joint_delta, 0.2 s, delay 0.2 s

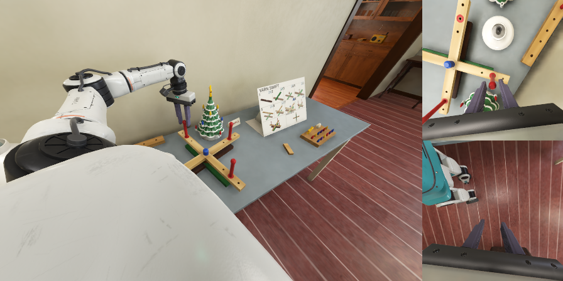R joints 102 72 -66 127 -63 115 -4, 300 -300 364, 0 0 -100, 92 -40 0, 47. L joints 60 85 -61 75 88 -89 17, 387 620 173, 0 0 -100, -46 89 0, 36. Torso joints 391. Base. Head 52 43. Camera 122 65 605, 45 57 -68, 78 -62 0

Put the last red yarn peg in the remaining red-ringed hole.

R501500501501501500502500 L542543548522502409521508
